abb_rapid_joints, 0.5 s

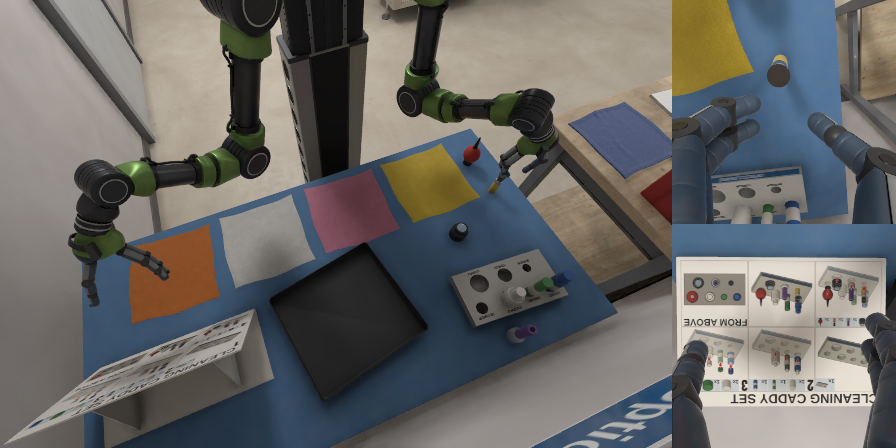R joints 64 12 116 9 -76 -145, 389 -656 1057, 55 0 -83, -8 100 -5, 126, tips 0 -75 146, 12 74 147, -12 74 147. L joints 19 -3 126 -31 -94 -138, 414 390 969, 0 0 -100, 33 94 0, 39, tips 0 29 145, 12 -27 146, -12 -28 146. Torso joints 675. Base. Camera 765 -294 1738, -44 15 -88, 37 93 -3
T_ROB_R: MoveAbsJ [63.9,11.8,116.5,8.6,-76.2,-144.6], vmax, fine, tool0;
T_ROB_R: g_MoveTo 126.1;
T_ROB_R: Set_thumb [0.0,-74.9,145.6];
T_ROB_R: Set_index [11.5,73.6,146.7];
T_ROB_R: Set_middle [-11.5,73.6,146.7];
T_ROB_L: MoveAbsJ [18.5,-3.3,125.8,-30.5,-94.4,-137.8], vmax, fine, tool0;
T_ROB_L: g_MoveTo 39.2;
T_ROB_L: Set_thumb [0.0,28.8,145.2];
T_ROB_L: Set_index [11.5,-27.4,146.2];
T_ROB_L: Set_middle [-11.5,-27.6,146.5];
Set_torso [675.1];
Set_base [0.0,0.0,0.0];

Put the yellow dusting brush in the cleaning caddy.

T_ROB_R: MoveAbsJ [63.8,11.8,116.5,8.6,-76.2,-144.6], vmax, fine, tool0;
T_ROB_L: MoveAbsJ [20.0,-8.2,125.9,-30.3,-90.1,-135.8], vmax, fine, tool0;
T_ROB_L: g_MoveTo 39.7;
T_ROB_L: Set_thumb [0.0,29.1,145.2];
T_ROB_L: Set_index [11.5,-27.5,146.1];
T_ROB_L: Set_middle [-11.5,-28.1,146.4];
Set_base [0.1,0.0,0.0];
